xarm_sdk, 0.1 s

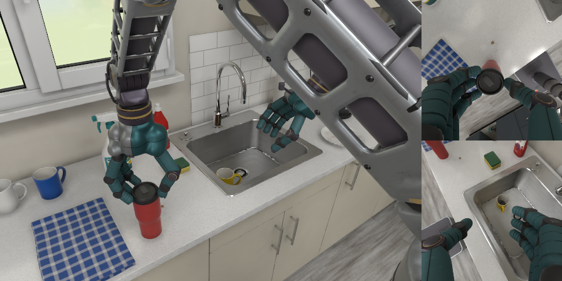R 768 -214 1066, 28 49 -82, 86 -51 -1, 107, tips 0 -68 232, 37 66 235, 0 67 235, -37 66 234. L 728 325 1091, 1 -1 -100, -64 -77 0, 74, tips 0 47 232, 37 -40 233, 0 -56 235, -37 -41 234. Camera 82 536 1672, 70 -47 -54, -56 -83 1
right.set_servo_cartesian([767.8, -214.4, 1065.9, -179.2, -34.6, 58.9])
right.set_gripper_position(450)
right.move_thumb(0.0, -68.5, 232.1)
right.move_index(36.8, 66.0, 234.6)
right.move_middle(0.0, 66.5, 234.6)
right.move_ring(-36.8, 65.5, 234.3)
left.set_servo_cartesian([728.4, 324.7, 1090.8, -179.8, -0.8, -39.9])
left.set_gripper_position(313)
left.move_thumb(0.0, 47.1, 231.6)
left.move_index(36.8, -39.9, 233.2)
left.move_middle(0.0, -55.5, 235.2)
left.move_ring(-36.8, -41.1, 233.5)

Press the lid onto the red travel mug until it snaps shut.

right.set_servo_cartesian([767.7, -214.5, 1065.8, -179.1, -34.6, 58.9])
right.set_gripper_position(451)
right.move_thumb(0.0, -69.2, 232.0)
right.move_index(36.9, 65.9, 234.0)
right.move_middle(0.0, 66.7, 234.6)
right.move_ring(-36.9, 66.4, 234.3)
left.set_servo_cartesian([728.1, 325.2, 1090.0, -179.9, -0.8, -40.0])
left.set_gripper_position(259)
left.move_thumb(0.0, 48.1, 231.6)
left.move_index(36.9, -40.9, 233.2)
left.move_middle(0.0, -56.5, 235.2)
left.move_ring(-36.9, -42.1, 233.5)
